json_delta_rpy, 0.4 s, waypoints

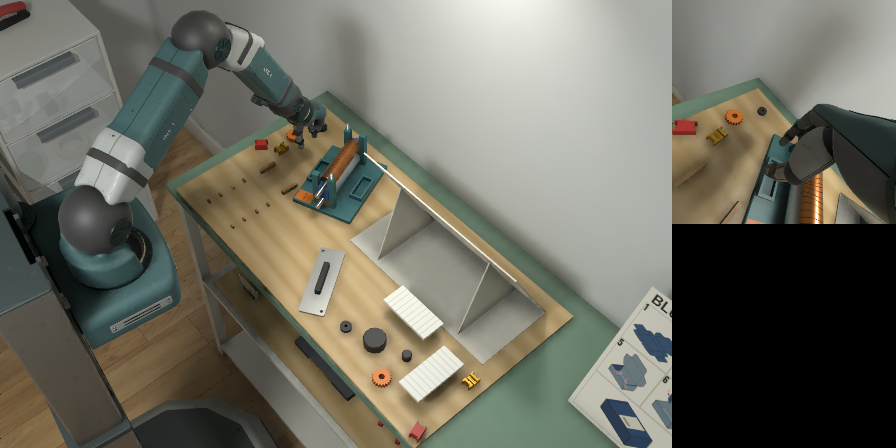R 610 268 118, -10 5 -99, 95 30 -9, 20, tips 15 22 125, 16 71 126, 6 43 74. Base. Camera -35 -896 1467, 32 53 -78, 84 -55 -2

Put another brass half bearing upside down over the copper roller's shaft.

{"arm": {"position": {"x": -12.0, "y": 32.6, "z": -17.1}, "rotation": {"roll": -9.4, "pitch": -10.0, "yaw": 21.7}, "grip": 0.20, "thumb": {"thumb_x": 0.2, "thumb_y": -0.3, "thumb_z": 0.3}, "index": {"index_x": -0.1, "index_y": 0.2, "index_z": 0.0}, "middle": {"middle_x": 0.0, "middle_y": 0.0, "middle_z": 0.1}}}
